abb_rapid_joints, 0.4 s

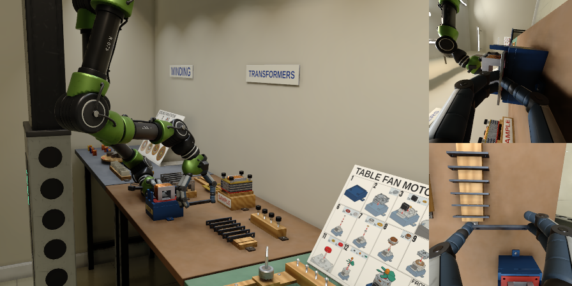R joints -26 -29 110 -29 -50 -152, 316 -181 919, 0 -22 -98, -99 -11 2, 89, tips 0 -55 146, 12 48 147, -12 54 147. L joints 21 -9 55 52 -80 -138, 263 63 887, 0 -99 11, 1 -11 -99, 0, tips 0 8 144, 12 -7 146, -12 -7 146. Torso joints 833. Base. Camera -216 -1375 1340, 44 88 -17, 90 -44 2
T_ROB_R: MoveAbsJ [-26.3,-29.0,110.2,-29.0,-50.1,-152.1], vmax, fine, tool0;
T_ROB_R: g_MoveTo 88.9;
T_ROB_R: Set_thumb [0.0,-55.0,145.6];
T_ROB_R: Set_index [11.5,47.9,146.8];
T_ROB_R: Set_middle [-11.5,54.1,146.7];
T_ROB_L: MoveAbsJ [21.3,-9.1,54.9,51.9,-80.0,-137.8], vmax, fine, tool0;
T_ROB_L: g_MoveTo 0.0;
T_ROB_L: Set_thumb [0.0,7.8,143.8];
T_ROB_L: Set_index [11.5,-7.1,145.5];
T_ROB_L: Set_middle [-11.5,-6.9,145.6];
Set_torso [832.6];
Set_base [0.0,0.0,0.0];

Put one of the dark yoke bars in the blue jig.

T_ROB_R: MoveAbsJ [-37.6,-34.3,113.8,-18.8,-39.8,-134.1], vmax, fine, tool0;
T_ROB_R: g_MoveTo 71.1;
T_ROB_R: Set_thumb [0.0,-47.0,145.6];
T_ROB_R: Set_index [11.5,44.0,146.8];
T_ROB_R: Set_middle [-11.5,45.1,146.6];
T_ROB_L: MoveAbsJ [21.2,-9.2,55.1,51.9,-80.0,-137.7], vmax, fine, tool0;
T_ROB_L: Set_thumb [0.0,-17.4,129.2];
T_ROB_L: Set_index [11.5,18.5,129.9];
T_ROB_L: Set_middle [-11.5,19.8,128.9];
